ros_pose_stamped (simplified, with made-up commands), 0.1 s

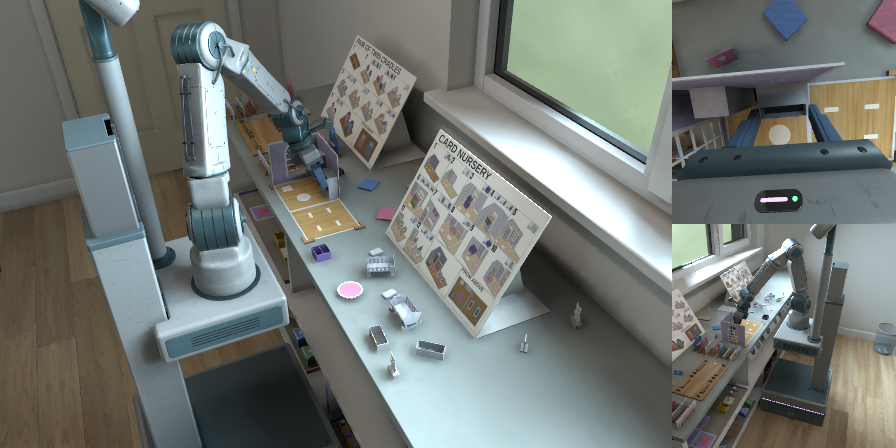R 399 252 781, 32 0 -95, -1 -100 -1, 64. Base. Camera -110 -1229 1710, 29 77 -57, 92 -38 -5
pose: {position: {x: 0.3994, y: 0.2517, z: 0.7810}, orientation: {x: -0.987, y: 0.006, z: -0.161, w: 0.003}}
gripper: {position: 0.0644}
base: {forward: 0.0000, left: 0.0000, turn_left: 0.000}

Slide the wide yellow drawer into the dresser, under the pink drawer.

pose: {position: {x: 0.3929, y: 0.2513, z: 0.7809}, orientation: {x: -0.987, y: 0.006, z: -0.161, w: 0.003}}
